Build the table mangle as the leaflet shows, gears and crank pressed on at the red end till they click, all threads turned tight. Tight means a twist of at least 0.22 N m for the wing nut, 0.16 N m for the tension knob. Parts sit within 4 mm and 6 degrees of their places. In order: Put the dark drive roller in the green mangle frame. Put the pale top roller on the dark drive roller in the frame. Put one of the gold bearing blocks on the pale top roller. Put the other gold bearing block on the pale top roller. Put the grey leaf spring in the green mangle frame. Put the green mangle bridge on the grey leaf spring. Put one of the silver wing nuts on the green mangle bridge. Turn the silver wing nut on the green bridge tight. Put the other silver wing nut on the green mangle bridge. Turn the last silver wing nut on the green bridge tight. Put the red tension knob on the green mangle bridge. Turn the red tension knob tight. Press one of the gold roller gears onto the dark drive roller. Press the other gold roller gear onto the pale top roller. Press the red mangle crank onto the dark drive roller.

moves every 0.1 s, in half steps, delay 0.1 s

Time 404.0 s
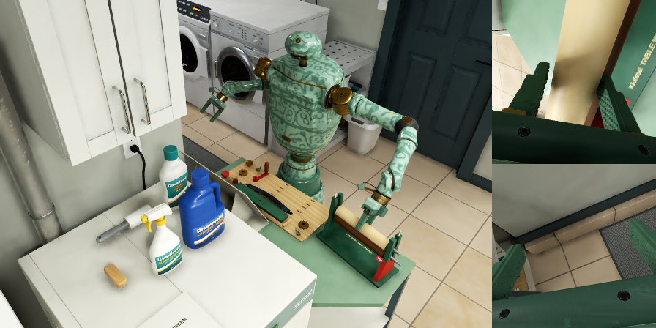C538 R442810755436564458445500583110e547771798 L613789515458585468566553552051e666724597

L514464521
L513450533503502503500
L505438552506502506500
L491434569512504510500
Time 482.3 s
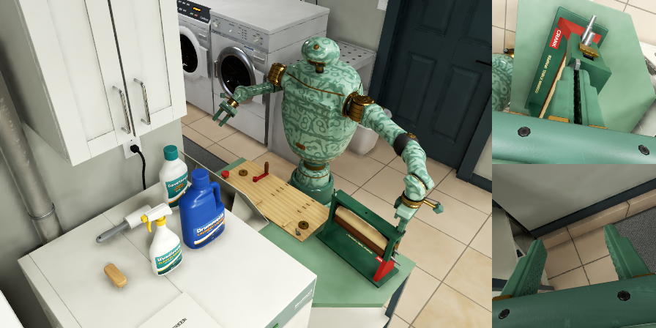C538 R458810738436565458445500583062e562767784 L638764492498600500434499425003e654722562

hold
L500500500500504500500
L498500499500526500500
L498500499498550499500
L498500499498562499500
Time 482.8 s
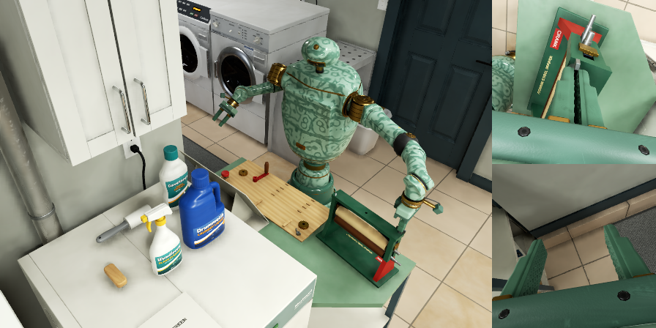C538 R458810738436565458445500583062e562767784 L638764492499600500429499430003e654722562

L498500499500566500500
L498500499500566500500
L498500499497566501500
L498500499497566501500
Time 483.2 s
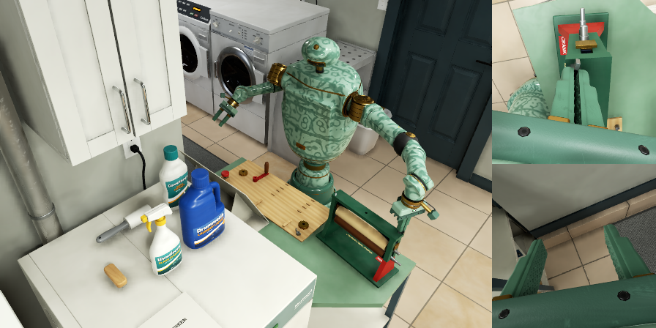C538 R458810738436565458445500583062e562767784 L638764492499600500404499474003e654721562

L498500499499564502500
L498500499500552500500
L498500499500538500500
L498500499499522502500
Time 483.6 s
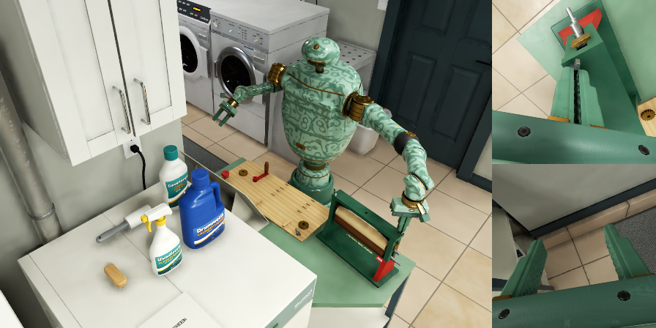C538 R458810738436565458445500583062e562767784 L638764492499600500401499514003e654721562

L498500499499510502500
hold
hold
L498500499498522499500
